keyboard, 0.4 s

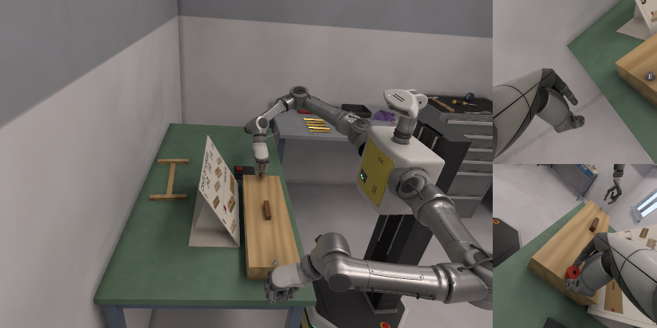R 130 780 1245, 0 100 0, 12 0 -99, 13, tips 15 31 134, 16 71 135, 7 49 68, -12 46 60. L 146 763 561, 0 100 0, 100 0 1, 14, tips 15 -29 134, 16 -72 135, 7 -47 80, -11 -43 71. Base. Camera 866, 4 51 86, 100 -7 0

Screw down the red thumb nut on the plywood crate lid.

R> e15 x13
